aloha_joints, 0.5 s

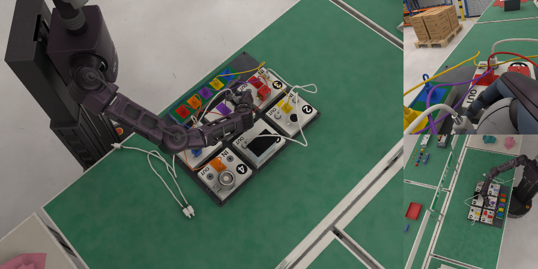R joints 57 29 -73 59 121 -55 -15, 526 -30 85, -52 54 -66, 78 62 -10, 5, tips 12 25 105, 14 49 106, 5 38 53, -9 36 47, -18 35 42. Torso joints 735. Base. Camera 449 -870 1486, -3 44 -90, 100 -4 -5
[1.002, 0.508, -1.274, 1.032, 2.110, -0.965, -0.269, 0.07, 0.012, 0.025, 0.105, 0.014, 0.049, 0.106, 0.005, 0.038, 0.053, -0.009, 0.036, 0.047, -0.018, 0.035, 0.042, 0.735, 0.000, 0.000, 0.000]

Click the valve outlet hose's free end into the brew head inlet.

[0.993, 0.466, -1.265, 0.941, 2.113, -0.992, -0.318, 0.00, 0.015, 0.040, 0.101, 0.015, 0.035, 0.101, 0.005, 0.038, 0.052, -0.009, 0.036, 0.047, -0.018, 0.035, 0.043, 0.735, 0.000, 0.000, 0.000]
